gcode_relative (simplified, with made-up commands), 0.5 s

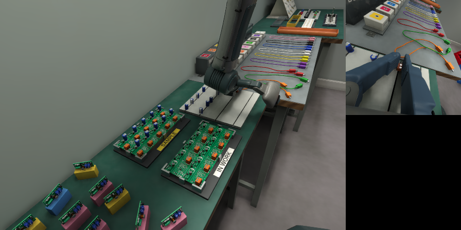R 573 -166 28, 12 -84 -53, -99 -16 3, 9. Base. Camera 285 518 424, 57 -57 -59, -75 -65 -9

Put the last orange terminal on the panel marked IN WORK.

G91 G1 X-0.3 Y4.4 Z27.2 A1.1 B-1.1 C-1.2 S0.5
